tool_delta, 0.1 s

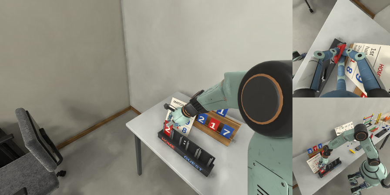R 129 531 497, -39 86 34, 71 4 71, 4, tips 0 -13 147, 6 5 146, -8 5 146. Base. Camera 667, 0 58 81, 100 0 0

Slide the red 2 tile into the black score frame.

R507499488500500500507t500496500i505502500m496503500
